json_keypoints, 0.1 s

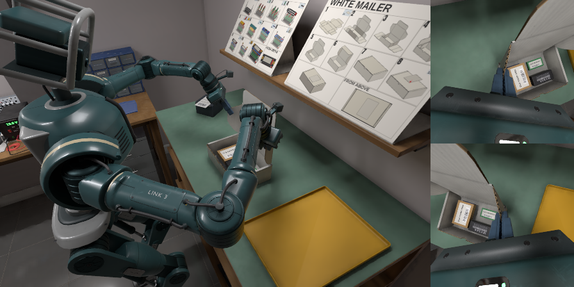R 565 -174 192, 44 26 -86, 48 -87 -2, 2. L 564 102 192, 44 -26 -86, -50 -87 1, 2. Base. Camera 179 -697 703, 28 74 -61, 91 -41 -8
{"right": {"points": [512.3, -205.2, 295.3, 560.0, -163.8, 192.7, 570.8, -183.2, 192.2]}, "left": {"points": [510.7, 133.1, 295.3, 558.4, 91.9, 192.6, 569.4, 111.1, 192.4]}, "base": [0.0, 0.0, 0.000]}

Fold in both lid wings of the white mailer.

{"right": {"points": [502.1, -190.8, 292.8, 557.3, -159.2, 190.6, 563.9, -178.0, 190.3]}, "left": {"points": [499.6, 118.1, 294.6, 554.5, 85.2, 192.6, 561.5, 104.2, 192.2]}, "base": [0.0, 0.1, 0.000]}
